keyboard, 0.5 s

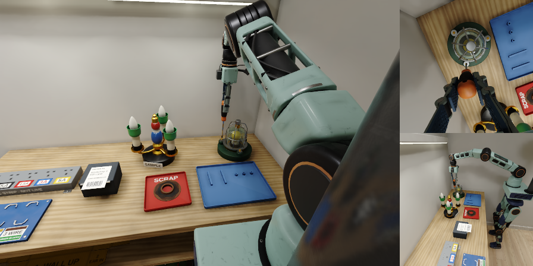R 126 339 821, 0 100 0, 5 0 -100, 31. Base. Camera 580, 1 51 86, 100 -2 0

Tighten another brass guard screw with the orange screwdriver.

> w2 q64 x30
